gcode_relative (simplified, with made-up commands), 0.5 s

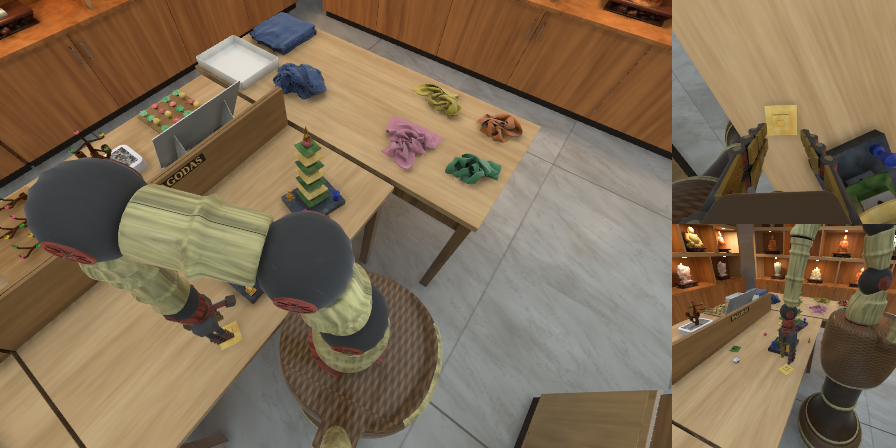R 396 108 872, -1 -1 -100, 80 -60 0, 53. Base. Camera 7 135 1832, 21 -45 -87, -90 -43 0

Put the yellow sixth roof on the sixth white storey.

G91 G1 X-0.8 Y5.2 Z-24.1
